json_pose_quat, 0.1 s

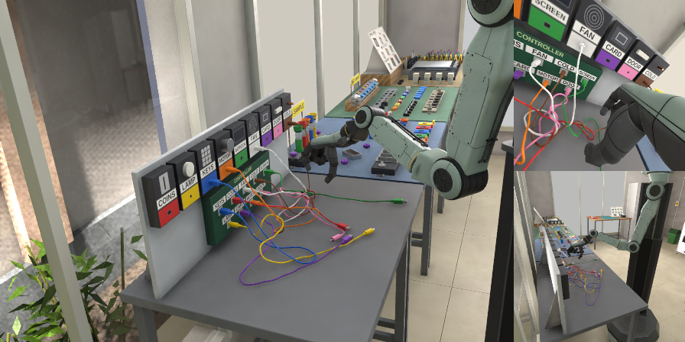R 238 -555 964, 19 -15 -97, 41 -89 22, 42, tips 20 13 146, 20 95 141, 8 53 90, -13 49 80. Base. Camera 825 767 1550, -26 -89 -36, -95 31 -8
{"arm": {"position": [0.238, -0.555, 0.964], "rotation": [0.095, 0.968, 0.218, 0.075], "gripper": 0.042, "thumb": [0.020, 0.013, 0.146], "index": [0.020, 0.095, 0.141], "middle": [0.008, 0.053, 0.090], "ring": [-0.013, 0.049, 0.080]}, "base": [0.000, 0.000, 0.000]}

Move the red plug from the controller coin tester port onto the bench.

{"arm": {"position": [0.242, -0.513, 0.987], "rotation": [0.032, 0.980, 0.147, 0.129], "gripper": 0.030, "thumb": [0.022, 0.022, 0.130], "index": [0.022, 0.086, 0.130], "ring": [-0.013, 0.048, 0.080]}}
